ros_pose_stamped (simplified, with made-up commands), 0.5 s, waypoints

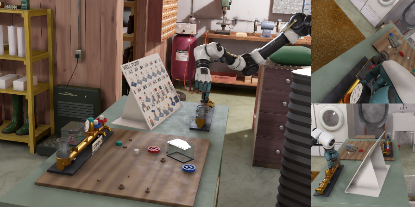R 466 -403 988, 1 0 -100, 64 77 1, 25, tips 13 19 124, 17 75 125, 7 45 63, -10 43 56, -22 42 51. Base. Camera 1891 809 1482, -65 -71 -28, -75 66 4
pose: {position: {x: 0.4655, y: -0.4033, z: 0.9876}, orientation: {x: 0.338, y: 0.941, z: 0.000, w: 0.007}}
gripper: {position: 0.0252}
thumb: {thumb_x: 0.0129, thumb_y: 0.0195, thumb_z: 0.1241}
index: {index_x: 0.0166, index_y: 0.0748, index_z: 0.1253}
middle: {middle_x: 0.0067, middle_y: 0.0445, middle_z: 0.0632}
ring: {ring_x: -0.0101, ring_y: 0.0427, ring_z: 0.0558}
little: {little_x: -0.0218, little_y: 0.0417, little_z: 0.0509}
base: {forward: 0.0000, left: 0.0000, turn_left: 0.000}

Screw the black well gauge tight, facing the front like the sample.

pose: {position: {x: 0.4662, y: -0.4013, z: 0.9860}, orientation: {x: 0.470, y: 0.883, z: 0.000, w: 0.009}}
gripper: {position: 0.0109}
thumb: {thumb_x: 0.0228, thumb_y: 0.0615, thumb_z: 0.1070}
index: {index_x: 0.0213, index_y: 0.0325, index_z: 0.1072}
middle: {middle_x: 0.0067, middle_y: 0.0446, middle_z: 0.0632}
ring: {ring_x: -0.0107, ring_y: 0.0432, ring_z: 0.0552}
little: {little_x: -0.0210, little_y: 0.0410, little_z: 0.0517}
base: {forward: -0.0002, left: -0.0002, turn_left: 0.000}
